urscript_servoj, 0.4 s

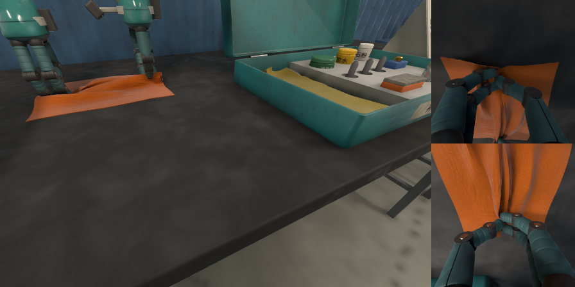R joints 96 28 -55 51 71 -94 43, 637 -87 29, 1 1 -100, 100 -5 1, 0, tips 0 -7 141, 12 3 144, -12 4 145. L joints 115 27 -111 42 -57 72 28, 647 93 15, -2 -1 -100, 100 -6 -2, 0, tips 0 -6 140, 12 -19 143, -12 -8 144. Torso joints 425. Base. Head -26 37. Camera 180 -38 151, 72 -35 -61, -43 -90 0
servoj([1.6758, 0.4923, -0.9636, 0.8910, 1.2403, -1.6356, 0.7464]) # right
rq_move(255) # right
set_thumb([0.000, -0.007, 0.141]) # right
set_index([0.012, 0.003, 0.144]) # right
set_middle([-0.012, 0.004, 0.145]) # right
servoj([2.0062, 0.4772, -1.9395, 0.7330, -0.9910, 1.2559, 0.4973]) # left
rq_move(255) # left
set_thumb([0.000, -0.006, 0.140]) # left
set_index([0.012, -0.019, 0.143]) # left
set_middle([-0.012, -0.008, 0.144]) # left
set_torso([0.425])
set_base([0.000, 0.000, 0.0000])
set_head([-0.4495, 0.6501])

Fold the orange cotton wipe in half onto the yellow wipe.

servoj([1.6770, 0.4899, -0.9640, 0.8840, 1.2401, -1.6344, 0.7427]) # right
set_thumb([0.000, 0.013, 0.129]) # right
set_index([0.012, -0.014, 0.135]) # right
set_middle([-0.012, -0.016, 0.134]) # right
servoj([1.9959, 0.4665, -1.9395, 0.7155, -0.9920, 1.2553, 0.4910]) # left
set_thumb([0.000, -0.026, 0.126]) # left
set_index([0.012, -0.006, 0.139]) # left
set_middle([-0.012, 0.012, 0.135]) # left
